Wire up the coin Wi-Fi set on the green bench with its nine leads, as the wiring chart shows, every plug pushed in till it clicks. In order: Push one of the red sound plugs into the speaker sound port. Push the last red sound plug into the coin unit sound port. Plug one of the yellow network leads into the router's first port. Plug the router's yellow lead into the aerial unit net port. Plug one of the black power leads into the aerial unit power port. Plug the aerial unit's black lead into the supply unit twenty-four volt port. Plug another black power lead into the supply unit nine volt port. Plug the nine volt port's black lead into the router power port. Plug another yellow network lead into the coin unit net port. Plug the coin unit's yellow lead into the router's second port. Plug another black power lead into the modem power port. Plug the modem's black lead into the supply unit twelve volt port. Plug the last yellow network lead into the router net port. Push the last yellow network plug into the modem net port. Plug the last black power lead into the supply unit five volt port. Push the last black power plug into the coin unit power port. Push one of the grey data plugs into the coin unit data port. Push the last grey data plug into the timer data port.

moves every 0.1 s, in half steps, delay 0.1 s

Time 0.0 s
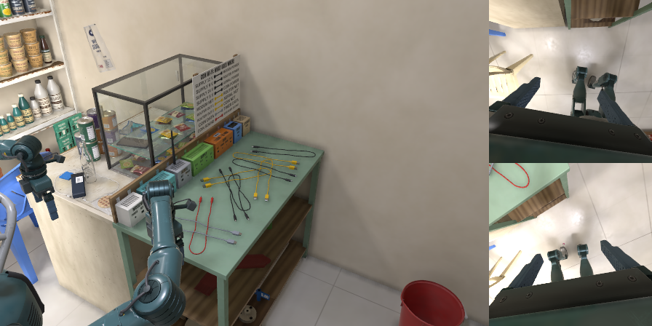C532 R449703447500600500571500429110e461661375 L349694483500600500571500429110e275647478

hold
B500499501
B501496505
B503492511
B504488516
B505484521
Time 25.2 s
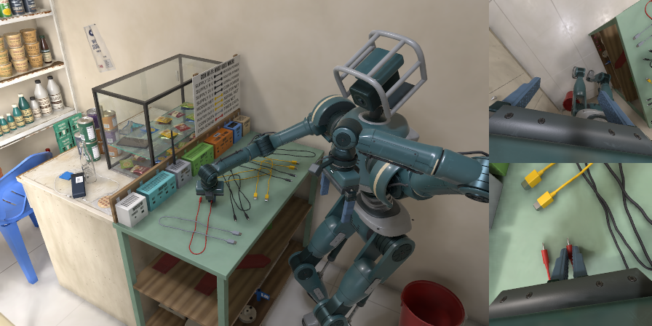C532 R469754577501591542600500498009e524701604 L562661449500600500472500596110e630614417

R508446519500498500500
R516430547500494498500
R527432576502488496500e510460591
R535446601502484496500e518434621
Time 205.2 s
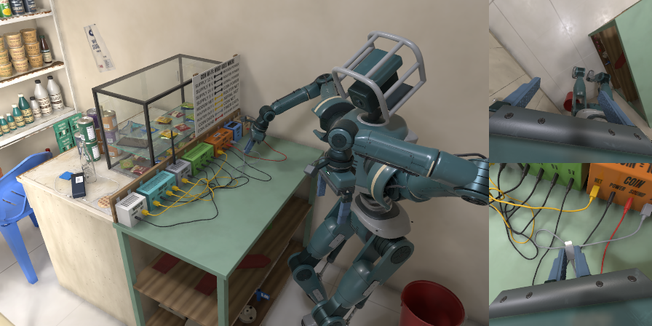C532 R506735653457590499497500600016e596655665 L559661447500600500474500596110e627615415

R523502628500548502500e524496496
R521504629500544502500e510502499
R519508625502540500500e502506500
R511514626502536500500e482510504
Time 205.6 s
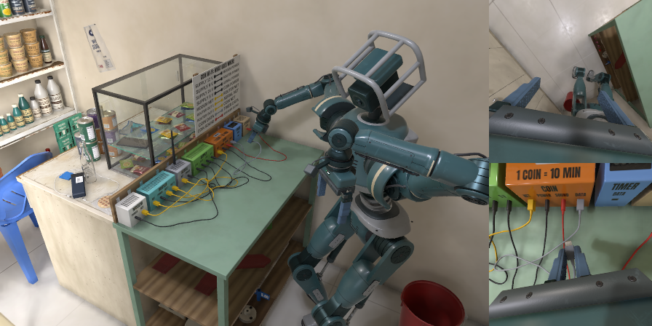C532 R511735681458590513531501595016e602655664 L559661447500600500474500596110e627614415

R500524616500530498500e466516505
R478534592500520500500
R461544566502512500500
R455534542502506500500
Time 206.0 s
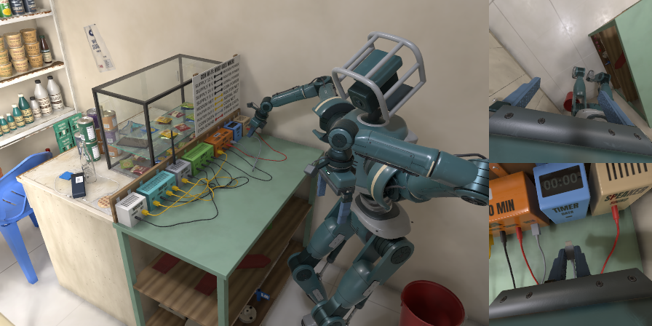C532 R510742703462590520549501587016e594658665 L559661447500600500474500596110e627615415

R462520523
R477508512
R488502505
hold
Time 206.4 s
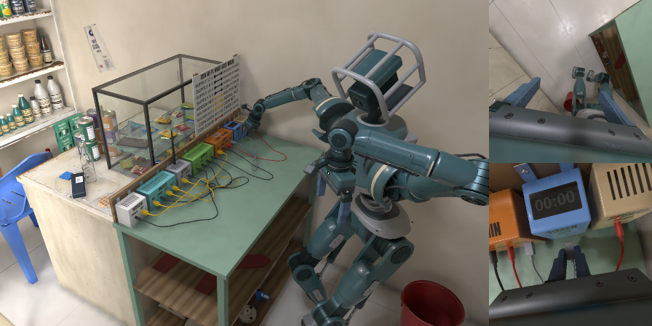C532 R503745708462590522550500587016e582661665 L559661447500600500474500596110e627615415

hold
hold
R498502502
R494504504
R490504505
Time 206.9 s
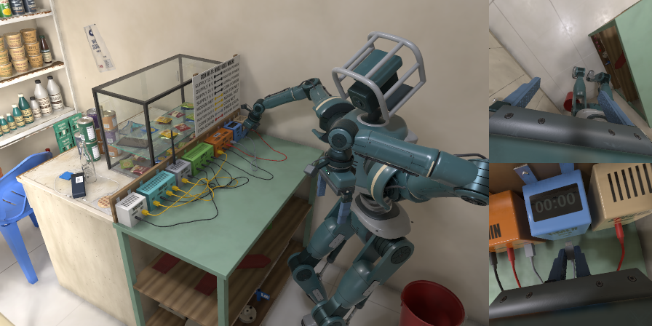C532 R502746709462590522550500587016e581661665 L559661447500600500474500596110e627615415

R490504503
R490504505
R490502505
R488500505
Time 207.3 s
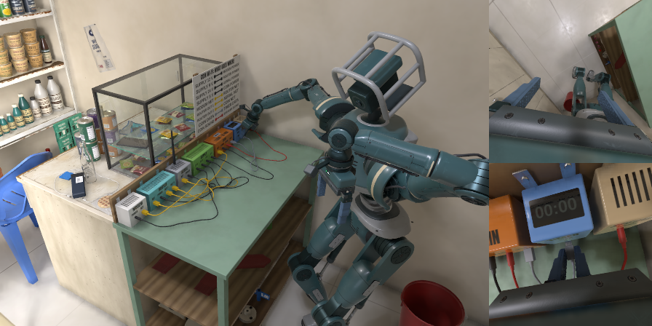C532 R500746710462590522550500587016e579662665 L559661447500600500474500596110e627615415

R488498505
R487500507500500502500
R485500507
R483498510502500504500
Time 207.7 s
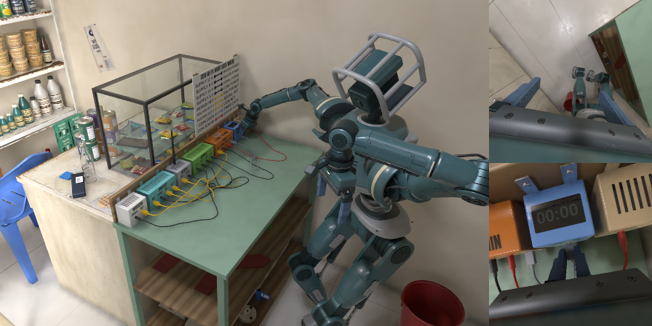C532 R499746710463590521550500587016e576662665 L560661447500600500474500596110e627615415

R479498510
R477496512505500508500
R481496510
hold
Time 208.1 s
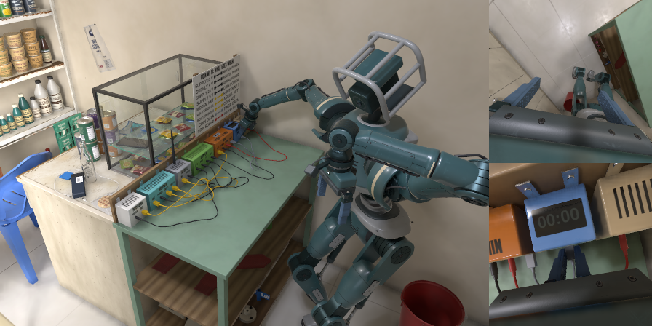C532 R498746711462590522550500587016e575662665 L560661447500600500474500596110e627615415

hold
R490498505502500504500
R498500502500500500513
R500500500
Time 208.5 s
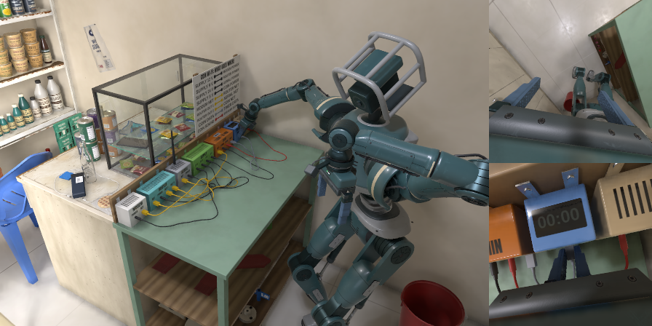C532 R498746711463590521550500587016e575662664 L560661447500600500474500596110e627615415

hold
hold
R504498500500500500521
R515484493
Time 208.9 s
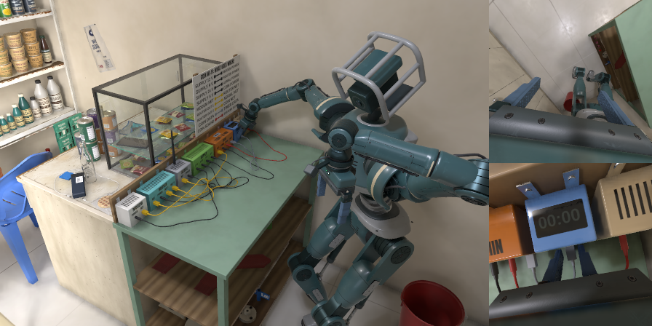C532 R498746711463590521550500587033e575662665 L559661447500600500474500596110e627615415

R531466483
R548452474
R563446466e597486502
R577446459
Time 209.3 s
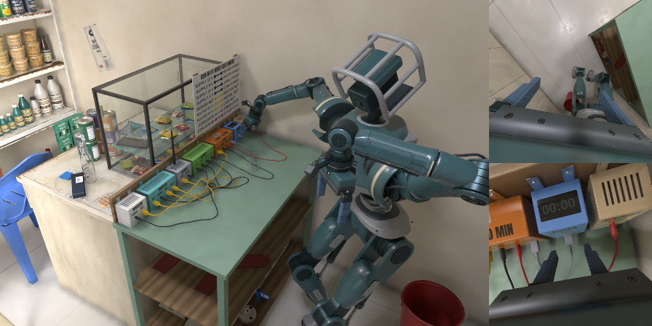C532 R508737706463591521550500587050e591659665 L559661447500600500474500596110e627614415

R582450453
R578458455500500500500
R569466460
R556476469
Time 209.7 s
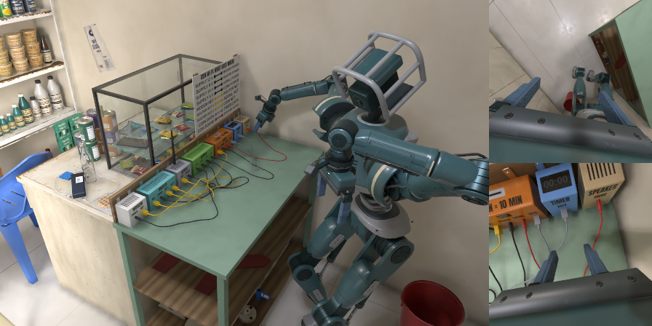C532 R523728697463590522550500587050e608655663 L559661447500600500474500596110e627614415

R538484479
R523492486
R509496493
R504500498
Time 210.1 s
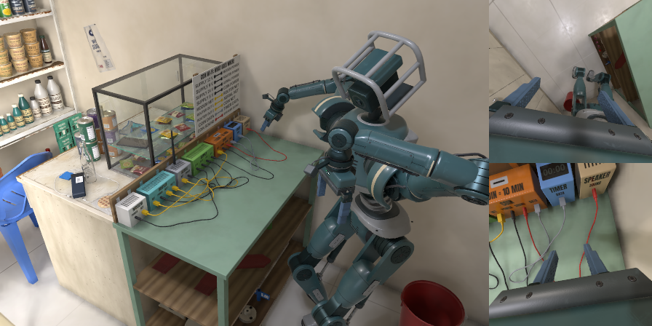C532 R530725693463590521550500587050e618652659 L559661447500600500474500596110e627614415

hold
hold
hold
hold
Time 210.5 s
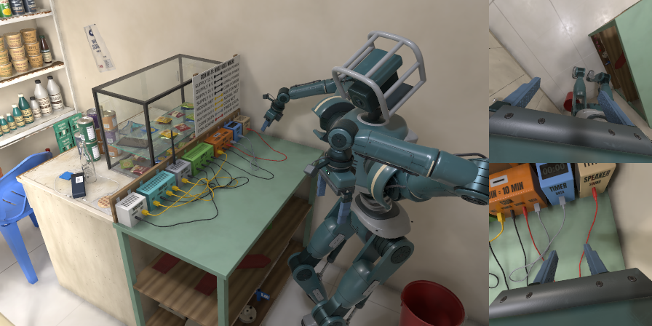C532 R530725693463590521550500587050e618651659 L559661447500600500474500596110e627614415

hold
hold
hold
hold
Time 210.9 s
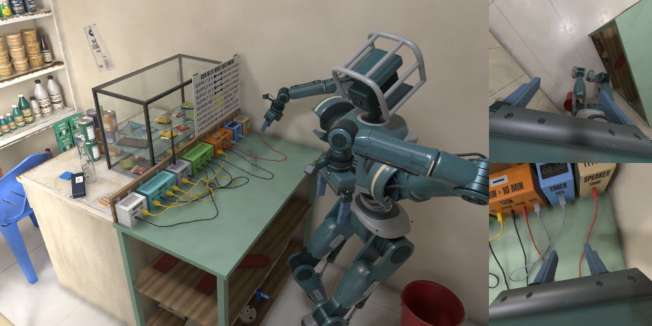C532 R530725693463590521550500587050e618652659 L559661447500600500474500596110e627614415

done
